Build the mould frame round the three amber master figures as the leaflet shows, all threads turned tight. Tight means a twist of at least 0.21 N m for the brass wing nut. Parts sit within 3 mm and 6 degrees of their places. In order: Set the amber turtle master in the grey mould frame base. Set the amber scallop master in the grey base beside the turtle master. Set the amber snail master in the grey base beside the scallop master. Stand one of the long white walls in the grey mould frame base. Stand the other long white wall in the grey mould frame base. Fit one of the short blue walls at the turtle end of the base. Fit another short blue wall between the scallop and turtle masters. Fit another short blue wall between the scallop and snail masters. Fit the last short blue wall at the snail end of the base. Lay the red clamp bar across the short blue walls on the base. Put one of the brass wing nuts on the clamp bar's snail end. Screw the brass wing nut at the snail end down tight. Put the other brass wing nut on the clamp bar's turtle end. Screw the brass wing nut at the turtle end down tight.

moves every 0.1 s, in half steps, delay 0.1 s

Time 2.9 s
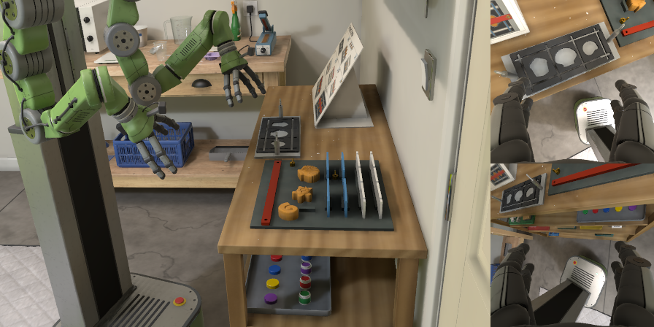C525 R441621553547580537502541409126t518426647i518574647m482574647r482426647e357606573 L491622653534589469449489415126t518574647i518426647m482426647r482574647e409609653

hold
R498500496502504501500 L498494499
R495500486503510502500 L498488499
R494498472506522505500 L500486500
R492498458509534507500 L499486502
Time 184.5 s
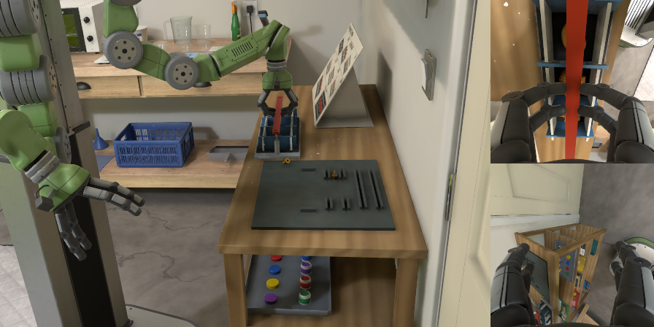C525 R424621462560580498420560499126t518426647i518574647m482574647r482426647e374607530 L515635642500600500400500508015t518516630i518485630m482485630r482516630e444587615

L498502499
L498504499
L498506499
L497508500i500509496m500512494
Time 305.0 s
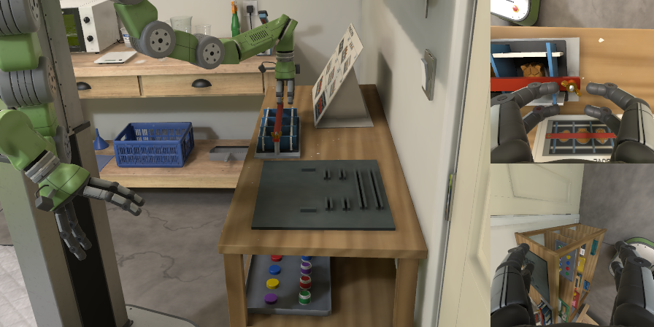C525 R424621462560580498420560499126t518426647i518574647m482574647r482426647e374607530 L524638680499600500503500600036t519526630i518474630m482474630r482526630e461579636

L489496514500386500500
L486496512500384500500
L484498508500384500500
L482498507500384500500
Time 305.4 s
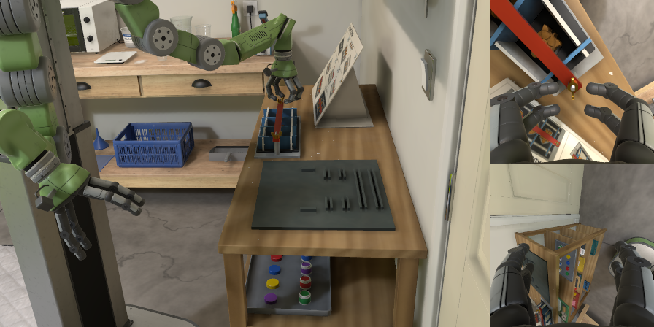C525 R424621462560580498420560499126t518426647i518574647m482574647r482426647e374607530 L522638683499600499425500566036t519526630i518474630m482474630r482526630e460581638

L482498504501386498500
L482498501500386500500
L481498495500386500500
L482498491500384500500
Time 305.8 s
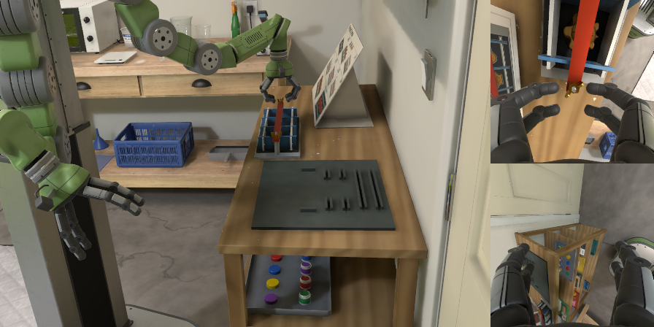C525 R424621462560580498420560499126t518426647i518574647m482574647r482426647e374607530 L519638684500600499401500485036t519526630i518474630m482474630r482526630e458584638

L484498488500384500500
L487498487500398500500
L490498490500416500500
L495498491500440500500
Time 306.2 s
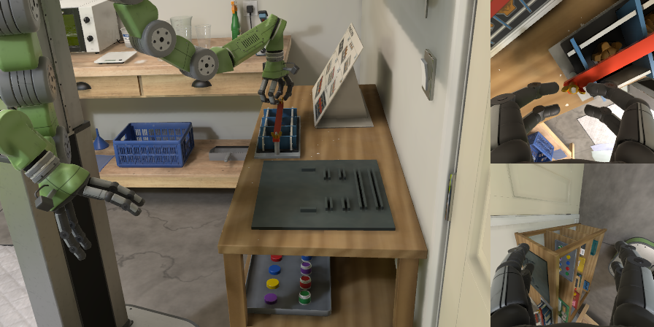C525 R424621462560580498420560499126t518426647i518574647m482574647r482426647e374607530 L516638683501600500445500416036t519526630i518474630m482474630r482526630e455588636

L496498495500462500500
L495498496500478500500
L497498498500490500500
hold
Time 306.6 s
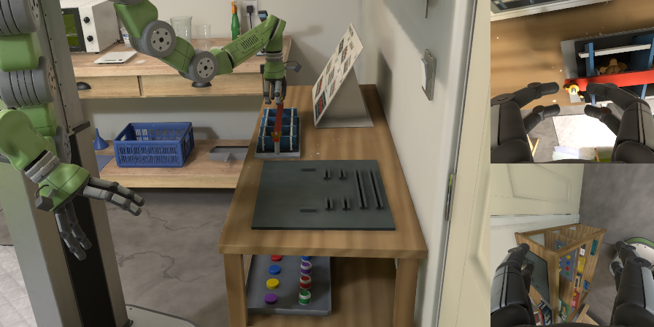C525 R424621462560580498420560499126t518426647i518574647m482574647r482426647e374607530 L515638681501600500476500403036t519526630i518474630m482474630r482526630e455589635

hold
L497498498500500500500
L497498498500498500500t500495500i500505500m500504500r500495500
L497498498500496500500
L496500499500494500500i500505500m500504500
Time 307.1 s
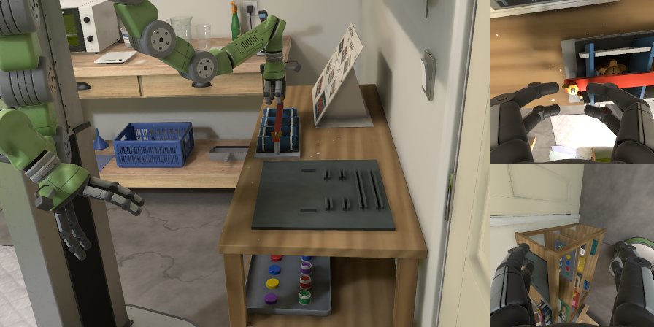C525 R424621462560580498420560499126t518426647i518574647m482574647r482426647e374607530 L515638681500600500478500402035t519525630i518475630m482475630r482526630e455589635

L497500498500494500500t500498500i500505500m500504500r500495500
L497498498500496500500t500498500i500505500m500504500r500496500
L497498498500496500500i500505500m500504500r500496500
L497498498500496500500t500497500i500505500m500504500r500496500
